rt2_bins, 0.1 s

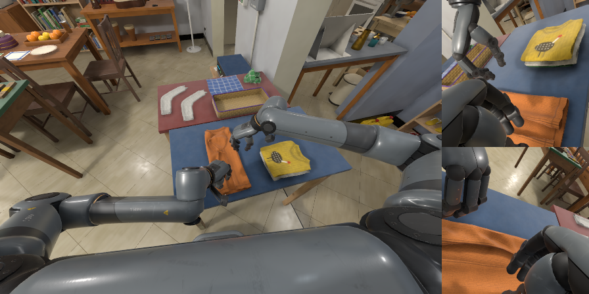R 474 -135 126, -8 -12 -99, 34 93 -14, 22, tips 17 28 124, 25 66 125, 6 67 125, -14 67 121. L 339 -39 109, -5 -10 -99, -84 55 -2, 22, tips 17 -28 123, 25 -66 125, 6 -66 125, -14 -66 121. Camera 122 -7 649, 57 -6 -82, -10 -99 0

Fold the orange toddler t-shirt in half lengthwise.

0 118 126 123 133 127 114 196 128 128 128 128 128 128 128 128 128 128 128 128 127 129 123 128 127 137 197 128 128 128 128 128 128 128 128 128 128 128 128
